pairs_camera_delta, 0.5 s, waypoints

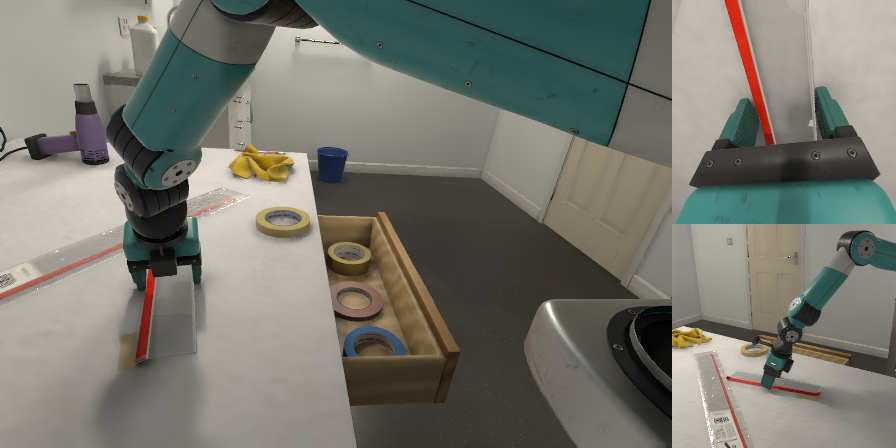R -264 78 604, -20 68 71, 94 -7 34, 69. Camera 526, 9 -89 -44

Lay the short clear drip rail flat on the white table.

position x=+17 y=-27 z=-16 rotation rx=-0.3 ry=+1.4 rz=+0.5 grip=-6
